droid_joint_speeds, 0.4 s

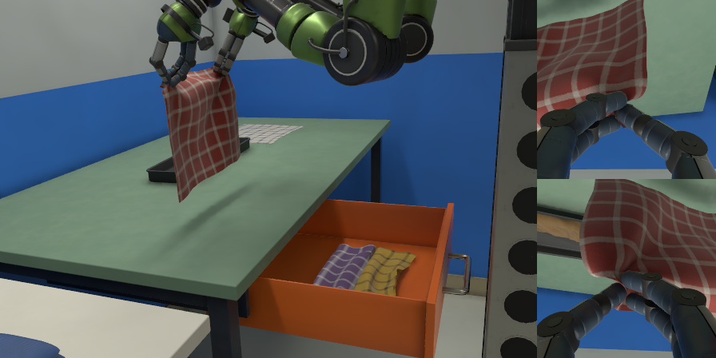R joints -21 4 118 -40 -90 -94, 562 -117 1112, 46 17 -87, -40 92 -3, 0, tips 0 -9 145, 12 4 147, -12 6 147. L joints -20 4 118 -40 -92 -92, 560 123 1115, 46 -16 -87, 34 94 0, 0, tips 0 1 144, 12 -8 147, -12 -12 144. Torso joints 789. Base. Camera -48 1023 1204, 39 -88 -28, -92 -39 -5

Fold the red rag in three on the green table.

[-0.01, -0.01, -0.14, 0.01, 0.13, 0.13, 1.00, 0.000, 0.000, 0.000, 0.000, 0.000, 0.000, 0.000, 0.000, 0.000, 0.04, -0.03, -0.14, 0.02, 0.15, 0.08, 1.00, 0.000, 0.000, 0.000, 0.000, 0.000, 0.000, 0.000, 0.000, 0.000, 0.000, 0.000, 0.000, 0.000]
